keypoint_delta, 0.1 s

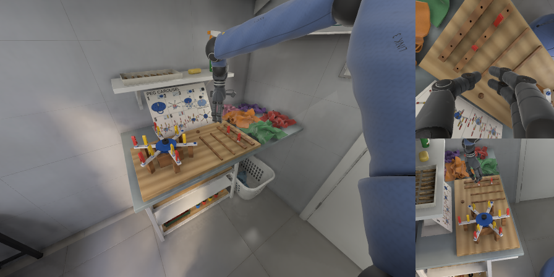R 64 370 725, 2 100 -6, -32 -5 -95, 14, tips 0 -19 177, 15 17 178, -15 18 178. Base. Head -10 35. Camera 516, 0 58 82, 100 0 0

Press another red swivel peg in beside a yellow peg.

R533511506499499497510500504i500500500m500499500 B500500500 E501500
